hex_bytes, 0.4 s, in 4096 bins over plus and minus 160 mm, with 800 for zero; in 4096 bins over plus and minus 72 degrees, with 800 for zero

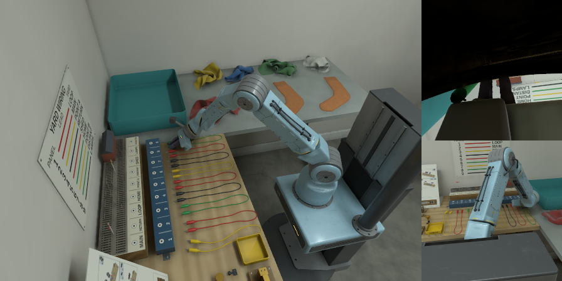R -174 851 864, -80 58 -19, 23 -1 -97, 10. Base. Camera 865, 0 69 72, 100 0 0

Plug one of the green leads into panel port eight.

7C58217CE8028137FDFFF800800800
